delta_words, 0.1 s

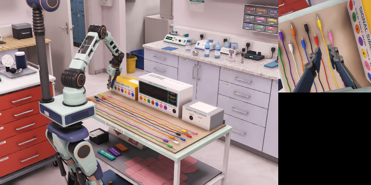R -221 911 2466, -24 94 24, 73 2 68, 22. Base. Camera 1036, 0 36 93, 100 0 0

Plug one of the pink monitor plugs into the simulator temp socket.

R left 8 down 33 away 35 tipaway 1 B500500500
